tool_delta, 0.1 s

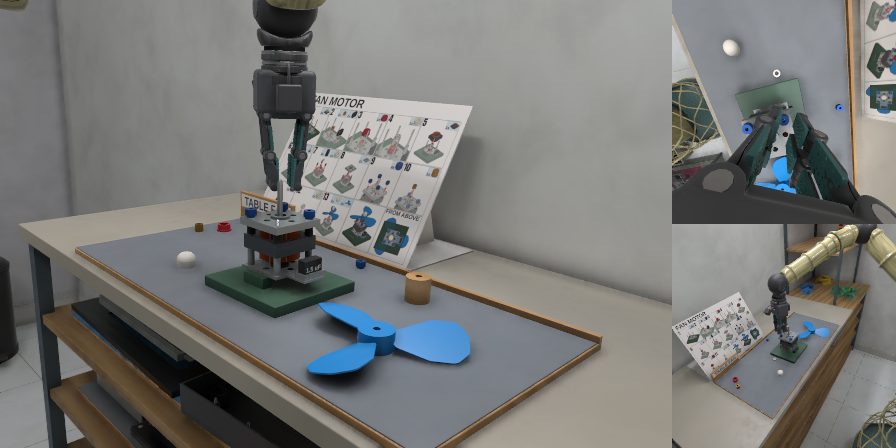R -71 157 861, 0 100 0, 97 0 24, 18. Camera 326, 1 26 97, 100 -3 0

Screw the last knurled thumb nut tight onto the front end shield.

R505518498500500492500
